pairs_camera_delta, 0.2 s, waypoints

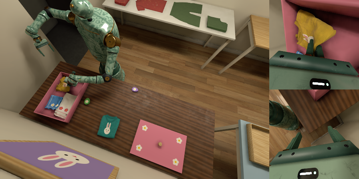R -884 -378 1178, 23 71 67, -64 63 -44, 90. L -662 -54 1165, -60 19 78, 75 45 47, 8. Base. Camera 1124, 5 -42 -90

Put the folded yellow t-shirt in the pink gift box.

R: position x=+0 y=+0 z=+0 | L: position x=+7 y=+5 z=+5 rotation rx=-0.6 ry=+2.1 rz=-0.9 grip=-1 | base forward=+0 left=+0 turn_left=+0.0
